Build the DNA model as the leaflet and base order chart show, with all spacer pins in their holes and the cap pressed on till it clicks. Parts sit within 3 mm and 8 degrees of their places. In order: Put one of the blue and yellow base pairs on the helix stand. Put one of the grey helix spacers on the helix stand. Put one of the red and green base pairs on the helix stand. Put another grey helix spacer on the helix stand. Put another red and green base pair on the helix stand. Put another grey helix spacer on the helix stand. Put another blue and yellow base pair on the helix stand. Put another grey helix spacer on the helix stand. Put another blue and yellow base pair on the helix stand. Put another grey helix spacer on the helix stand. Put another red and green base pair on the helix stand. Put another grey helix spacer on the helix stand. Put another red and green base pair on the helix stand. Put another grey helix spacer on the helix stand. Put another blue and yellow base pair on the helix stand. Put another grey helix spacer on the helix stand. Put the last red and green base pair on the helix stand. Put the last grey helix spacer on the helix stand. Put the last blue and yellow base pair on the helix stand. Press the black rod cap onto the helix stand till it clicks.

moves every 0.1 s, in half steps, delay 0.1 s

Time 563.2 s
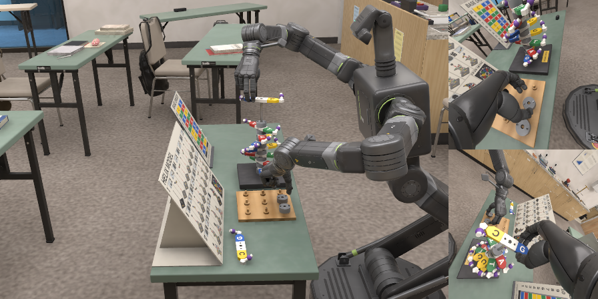C524 R519627643500600497472497404021t514529624i524564625m507565626r490543556l478542551e566594731 L540686591525595519561500421044t515483624i524424625m507424625r490459566l478461559e590620504

R503508503
R501506501
hold
hold
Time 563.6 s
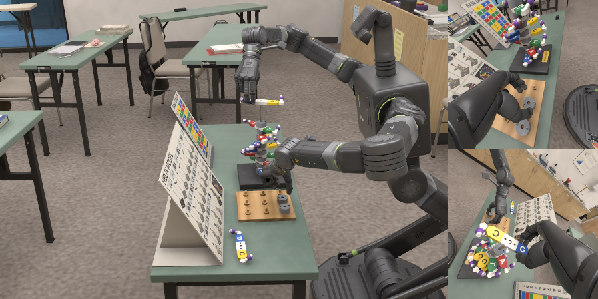C524 R519628643500600497472497404021t514529624i524564625m507565626r490543556l478542551e566595732 L540686591525595519561500421044t515483624i524424625m507424625r490459566l478461559e590620504

hold
R503512503500502500500
R503528503
R501546504500502500500e497514506
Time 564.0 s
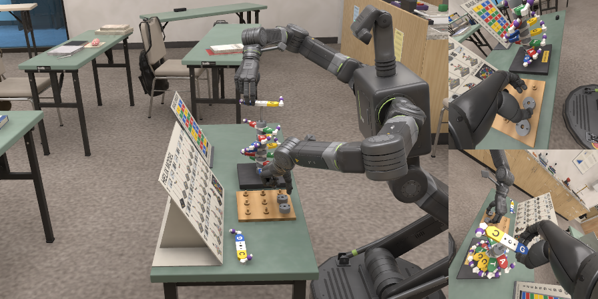C524 R519631643500600497471497404021t514529624i524564625m507565626r490543556l478542551e566596732 L540686591524595519561500421044t515483624i524424625m507424625r490459566l478461559e590620504

R500556503e499514507
R501552501e497520508 Le499494501
R501536501e494516503
R503524503
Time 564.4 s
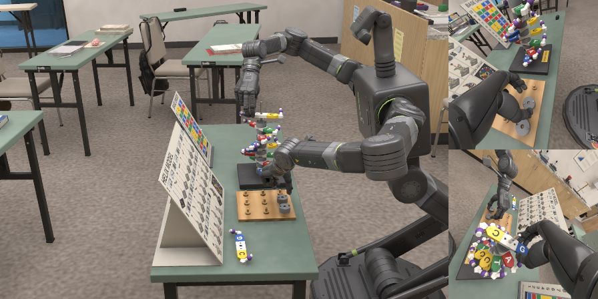C524 R519641643500600497470498405021t514529624i524564625m507565626r490543556l478542551e565599733 L540686591525595519561500421044t515483624i524424625m507424625r490459566l478461559e590620504

R503516503
R501510501
R501506501
R501504501
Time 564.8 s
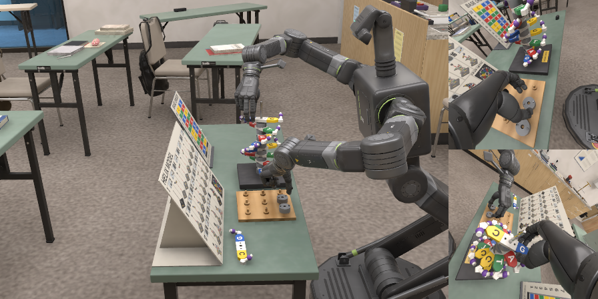C524 R519645643500600497470498404021t514529624i524564625m507565626r490543556l478542551e565601734 L540686591524595519561500421044t515483624i524424625m507424625r490459566l478461559e589619504

hold
hold
Rt502516496i498492498m499491497 L501506501
Rt501505499i499497499m500497499 L501516501
